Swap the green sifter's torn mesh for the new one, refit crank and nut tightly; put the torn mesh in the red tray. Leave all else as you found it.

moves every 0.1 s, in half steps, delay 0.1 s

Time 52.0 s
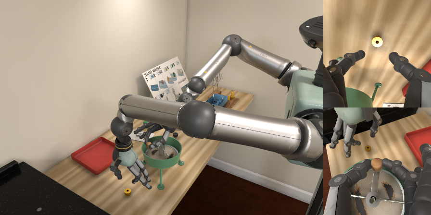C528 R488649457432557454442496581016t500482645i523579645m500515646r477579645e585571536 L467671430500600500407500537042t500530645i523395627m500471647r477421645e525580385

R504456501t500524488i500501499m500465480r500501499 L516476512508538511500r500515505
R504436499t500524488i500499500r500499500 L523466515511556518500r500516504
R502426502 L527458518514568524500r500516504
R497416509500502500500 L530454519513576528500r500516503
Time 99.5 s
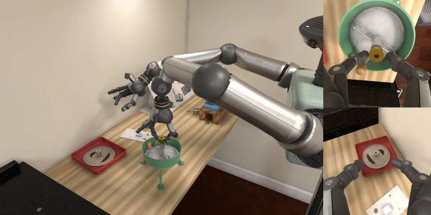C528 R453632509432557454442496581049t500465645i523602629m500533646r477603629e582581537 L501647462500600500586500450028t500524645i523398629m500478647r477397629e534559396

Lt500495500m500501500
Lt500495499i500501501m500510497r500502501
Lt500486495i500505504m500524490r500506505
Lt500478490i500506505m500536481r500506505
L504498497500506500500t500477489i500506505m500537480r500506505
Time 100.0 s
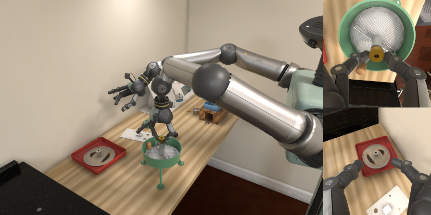C528 R453632509432557454442496581049t500465645i523602629m500533646r477603629e582581537 L501647462500600500586500450021t500520645i523400631m500481646r477401631e534559396

L504498497500534500500t500476489i500506505r500506505
L504498499500564500500t500477489i500506505m500536481r500507505
L504498499500588500500i500507505r500507504e512482512
L504498497500604500500t500478490i500506504r500507504
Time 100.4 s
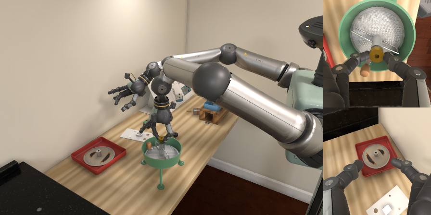C528 R453632509432557454442496581049t500465645i523602629m500533646r477603629e582581537 L501648462500600500572500430019t500519644i523406636m500481646r477407637e534558396

L504498497498608500500m500536481r500507504
L504498497498608500500i500504502r500507504e506492513
L504498497498610500500i500504502r500507504
L504498497498610498500i500504502r500507503e499504508
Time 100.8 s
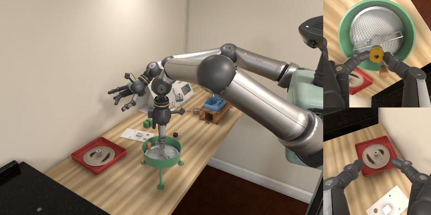C528 R453632509432557454442496581049t500465645i523602629m500533646r477603629e582581537 L501648463499600500490500400019t500518644i523413641m500481646r477416642e537554397

L504498497498610498500i500505502r500505503e493510507
L503498495498608500500
L503498495498610500500i500505502e501502508
L503498495498610500500i500504502
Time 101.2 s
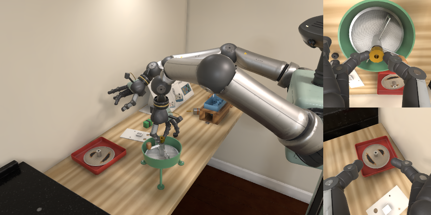C528 R453632509432557454442496581049t500465645i523602629m500533646r477603629e582581537 L501648463500600500427500431019t500518644i523418643m500481646r477421645e537554397

L501498496498608500500e497506507
L501498496498608500500
L501498494498608500500e497506505
L501498496498610500500e494508503
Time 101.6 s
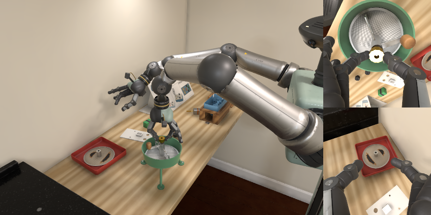C528 R453631509432557454442496581049t500465645i523602629m500533646r477603629e582581537 L501648463500600500400500506019t500519644i523422645m500481646r477422645e538554398

L501498494500608500500
L501498494500608500500e499504504
L499498496498608500500e497508507
L499498496498608500500t500478490m500534482e497506507
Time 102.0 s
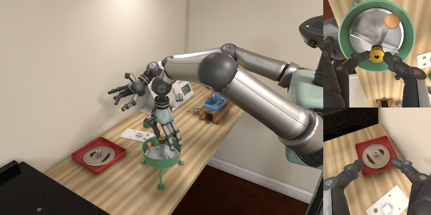C528 R453632509432557454442496581049t500465645i523602629m500533646r477603629e582581537 L502648463500600500436500577019t500519644i523422645m500482646r477422645e537554398

L499498496500610500500e496504503
L499498496500610500500t500479490m500533483e498502502
L499498496500610500500e498504502
L499498496500608502500e499504504
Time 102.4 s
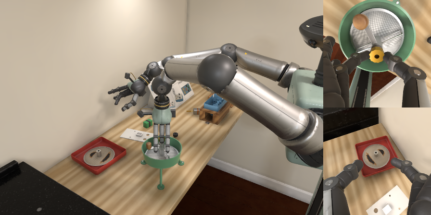C528 R453631509432557454442496581049t500465645i523602629m500533646r477603629e582581537 L502648463500600500513500599019t500519644i523422645m500482646r477422645e537554398

L500498498500608500500e499504504
L500498498500602500500
L500498498500564500500
L500498500500524502500
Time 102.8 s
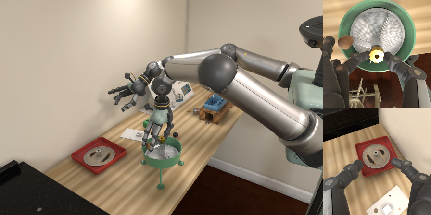C528 R453631508432557454442496581049t500465645i523602629m500533646r477603629e582581537 L502648463500600500580500560019t500519644i523422645m500482646r477422645e538554398

Lt500478490m500534482
hold
Lt500483493m500527488
L500498500500498500500t500494498m500510497
L500498500500496500500t500501500m500500501
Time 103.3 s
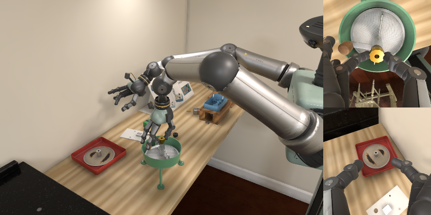C528 R453631508432557454442495581049t500465645i523602629m500533646r477603629e582581537 L502648462500600500586500551020t500519644i523422645m500482646r477422645e538553398

L500498500502496500500m500499500
L500498500502494500500
L502498500500486500500t500500499m500499499
L502498500500474500500t500502499m500497499
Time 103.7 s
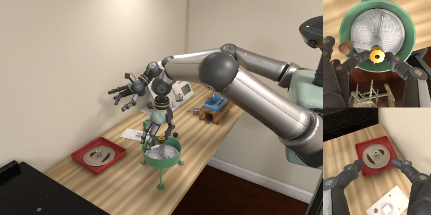C528 R453632509432557454442496581049t500465645i523602629m500533646r477603629e582581537 L501648463500600501584500554024t500521645i523422645m500480647r477422645e538553397

L502500500500452500500t500504500m500496500
L502500500500430500500t500504500
L502498500500408500500
L502498500500392500500i500488494r500488493
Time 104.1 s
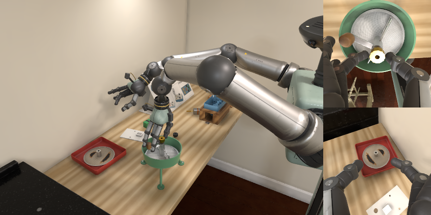C528 R453632509432557454442496581049t500465645i523602629m500533646r477603629e582581537 L501648463500600500561500579030t500524644i523422645m500477646r477422645e536555397

L502498498500386500500i500484491r500483490e488520502
L502498498500384500500i500484490m500499500r500482489e494510503
L502498500500384500500t500500501i500488491r500487491e499504506
L502498500500386502500i500490492r500491493e499504506
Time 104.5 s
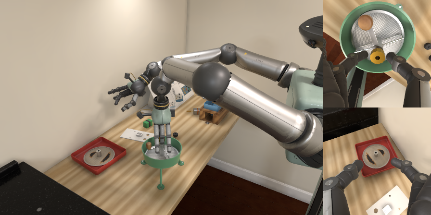C528 R453631509432557454442496581049t500465645i523602629m500533646r477603629e582581537 L501648463500600500481500598032t500526644i523409638m500476647r477407637e534559396

L502498500500384502500i500492494r500494495e499502506
L502498500502382500500e497506505
L502498500502382500500r500498498e499502506
L502500498500384500500e499504506
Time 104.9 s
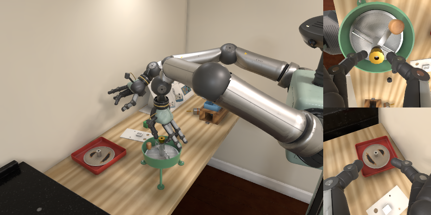C528 R453631509432557454442496581049t500465645i523602629m500533646r477603629e582581537 L501648463500600500413500548033t500526645i523398629m500475647r477398630e534559396

L504498497500386500500e499502506
L504498499500384500500r500498498e499506504
L504498499500384500500r500497497e499504504
L504500497500384500500e501500506
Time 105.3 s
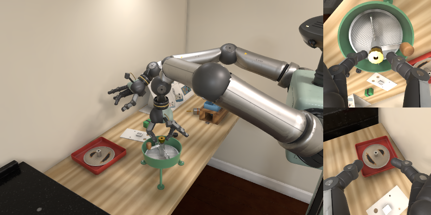C528 R453632509432557454442496581049t500465645i523602629m500533646r477603629e582581537 L501648462500600500407500464033t500526645i523397629m500475647r477400631e534559396

L502498498500382500500e499502504
L504498499500382502500e501502504
L504498499502386502500e496506503
L504498499502386500500e499504504
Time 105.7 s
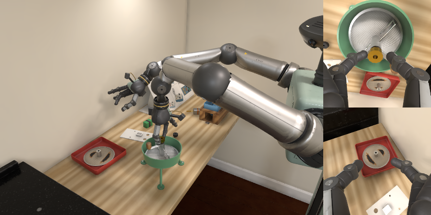C528 R453632509432557454442495581049t500465645i523602629m500533646r477603629e582581537 L501648462500600500468500405033t500526645i523397629m500475647r477400631e534559396

L502498500502384500500e497504507
L502498500500384500500e499502508
L504498499500382500500e499502508
L504500499500392500500e501502506
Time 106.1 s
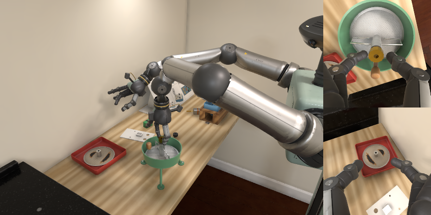C528 R453631509432557454442495581049t500465645i523602629m500533646r477603629e582581537 L501648462500600500552500414033t500526645i523398629m500475647r477400631e534559395

L504498499500432500500
L502498500500476500500
hold
hold
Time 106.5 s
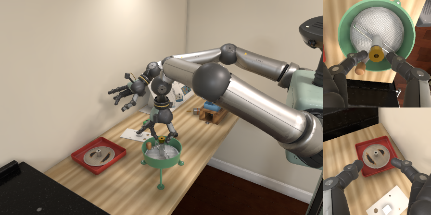C528 R453632509432557454442496581049t500465645i523602629m500533646r477603629e582581537 L501648462501600500588499452033t500526645i523398629m500475647r477400631e534559396

L504498499t500497500m500502500r500498498
Lt500494500m500505500
hold
Lt500494500m500505500
Lt500499499m500502499
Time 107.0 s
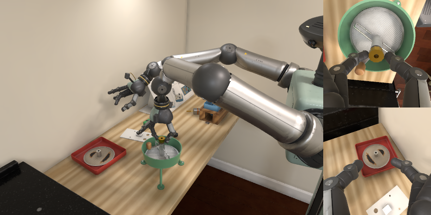C528 R453631509432557454442496581049t500465645i523602629m500533646r477603629e582581537 L501648462501600500588499452026t500522645i523398629m500478647r477400632e534559396

Lt500493497i500501501m500512496r500498498
Lt500483493i500504503m500526489r500501501
Lt500475488i500507506m500537480r500504503
L504498499500506502500i500507505r500506505
L502498500500534502500t500475488i500506505m500537480r500507505
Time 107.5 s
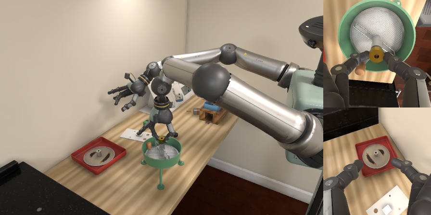C528 R453632509432557454442496581049t500465645i523602629m500533646r477603629e582581537 L501648462500600500587500451020t500518644i523402633m500481646r477403634e534559396

L502496500500564500500i500506505r500507505e508488511
L502496500500588500500t500476489i500507504
L502498500500604500500i500506504r500505503e514480514
L502498500498608500500i500505503r500504503e510486513
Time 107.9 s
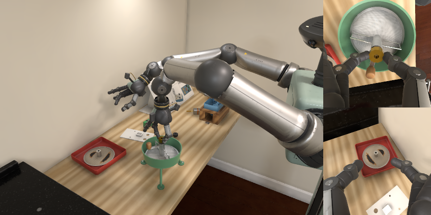C528 R453632509432557454442496581049t500465645i523602629m500533646r477603629e582581537 L501648462500600501551501414019t500518644i523410639m500481646r477410639e535557396

L504496499498608500500i500507504r500504502
L504498499498610500500i500505503e499502508
L504498499500610500500i500504502r500501500
L504496497500610498500i500503501r500503501e497506507
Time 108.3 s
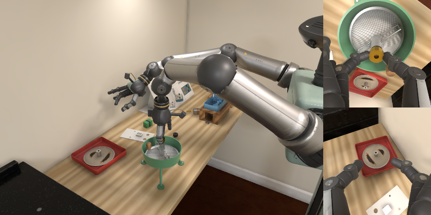C528 R453632509432557454442496581049t500465645i523602629m500533646r477603629e582581537 L501648463500600500472500404019t500518644i523416643m500481646r477415642e537554397

L504496497498608500500r500504502
L504498497498608500500i500503501r500505502e497504509
L504498497498610500500i500504502r500505502e495508507
L504498497498610500500
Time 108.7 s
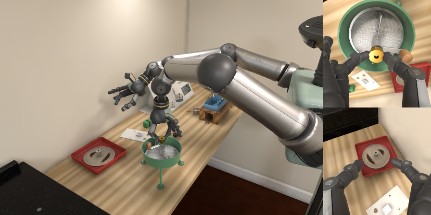C528 R453631509432557454442496581049t500465645i523602629m500533646r477603629e582581537 L501648463500600500411500455019t500518644i523420644m500481646r477419644e537554397

L504498497498610500500e497508507
L503498495498608500500
L501498496500608500500e499504504
L501498496500610500500e496506503
